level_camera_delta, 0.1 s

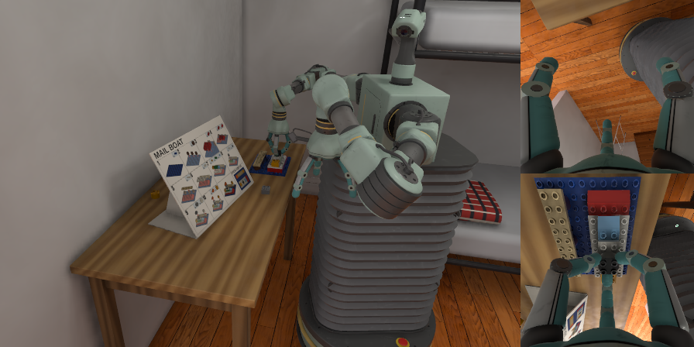R 86 637 1499, -1 100 0, 74 1 -67, 25, tips 0 -18 146, 19 11 145, -18 11 145. L 168 456 857, 0 100 0, -3 0 100, 142, tips 0 82 147, 71 -41 147, -71 -41 147. Base. Camera 714, 1 44 90, 100 -2 0

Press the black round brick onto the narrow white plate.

R500501499500500499487t500501500i499500500m501500500 L500500501500500500500
